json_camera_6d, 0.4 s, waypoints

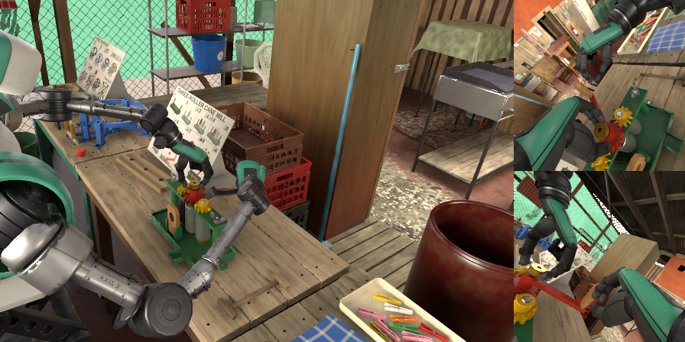R -42 35 1181, -10 35 93, 0 -93 36, 8, tips 15 36 124, 23 58 125, 7 58 125, -10 40 66, -21 39 60. L -183 35 1205, -8 87 48, -99 1 -17, 33, tips 15 -23 124, 24 -70 126, 6 -71 125, -10 -41 61, -22 -40 55. Base. Camera 840, 8 -87 -49
{"right": {"position": [-0.042, 0.035, 1.181], "rotation": [-0.995, -0.037, -0.094, 0.001, -0.934, 0.356], "gripper": 0.008, "thumb": [0.015, 0.036, 0.124], "index": [0.023, 0.058, 0.125], "middle": [0.007, 0.058, 0.125], "ring": [-0.010, 0.040, 0.066], "little": [-0.021, 0.039, 0.060]}, "left": {"position": [-0.183, 0.035, 1.205], "rotation": [0.154, 0.486, -0.861, -0.985, 0.007, -0.172], "gripper": 0.033, "thumb": [0.015, -0.023, 0.124], "index": [0.024, -0.070, 0.126], "middle": [0.006, -0.071, 0.125], "ring": [-0.010, -0.041, 0.061], "little": [-0.022, -0.040, 0.055]}, "base": [0.000, 0.000, 0.000]}

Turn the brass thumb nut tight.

{"right": {"position": [-0.041, 0.035, 1.181], "rotation": [-0.995, -0.038, -0.092, 0.003, -0.935, 0.355], "gripper": 0.008, "thumb": [0.015, 0.035, 0.124], "index": [0.023, 0.057, 0.125], "middle": [0.007, 0.058, 0.125], "ring": [-0.010, 0.040, 0.065], "little": [-0.022, 0.039, 0.059]}, "left": {"position": [-0.183, 0.036, 1.206], "rotation": [0.831, 0.320, -0.455, -0.552, 0.368, -0.749], "gripper": 0.023, "thumb": [0.015, -0.029, 0.124], "index": [0.024, -0.064, 0.126], "middle": [0.006, -0.068, 0.125], "ring": [-0.010, -0.040, 0.066], "little": [-0.021, -0.039, 0.060]}, "base": [0.000, 0.000, 0.000]}
